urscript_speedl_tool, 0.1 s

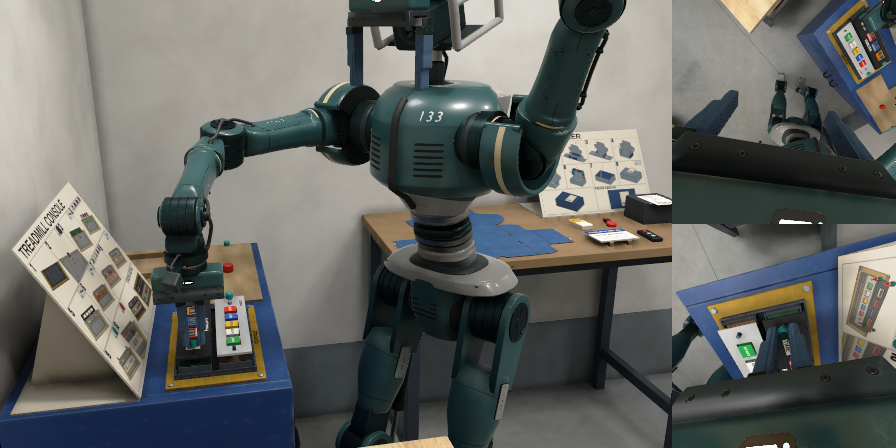R -244 501 998, 0 100 0, -98 0 -19, 14. L 73 87 974, 0 100 0, -72 0 70, 110. Base. Camera 1472, -1 30 96, 100 2 0

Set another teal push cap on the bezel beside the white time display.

speedl(in_tool([-0.002, 0.007, 0.036, 0.00, 0.00, 0.00]), a=5) # right
rq_move(255) # right
speedl(in_tool([0.000, 0.000, 0.000, 0.00, 0.00, 0.00]), a=5) # left
rq_move(0) # left
set_base([0.000, 0.000, 0.00])
